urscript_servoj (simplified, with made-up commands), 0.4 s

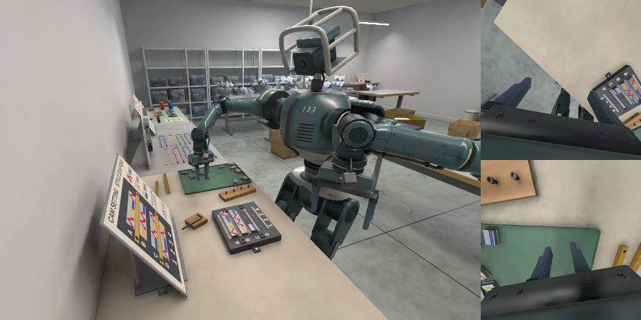R joints 86 74 -105 117 -100 73 -50, 371 -330 67, 1 1 -100, 100 8 1, 34. L joints 136 90 -121 133 -80 100 -113, 297 349 232, 0 0 -100, 39 -92 0, 110. Torso joints 420. Base. Camera 752 634 574, -49 -79 -38, -85 53 0
right: servoj([1.5005, 1.2925, -1.8358, 2.0502, -1.7425, 1.2715, -0.8696])
right: rq_move(176)
left: servoj([2.3773, 1.5665, -2.1206, 2.3151, -1.3946, 1.7521, -1.9728])
left: rq_move(0)
set_torso([0.420])
set_base([0.000, 0.000, 0.0000])

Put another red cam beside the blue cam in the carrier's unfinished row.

right: servoj([1.4742, 1.4562, -1.7984, 1.8313, -1.6685, 1.2582, -1.3424])
left: servoj([2.3769, 1.5655, -2.1210, 2.3142, -1.3953, 1.7519, -1.9731])
set_base([0.000, 0.000, -0.0001])
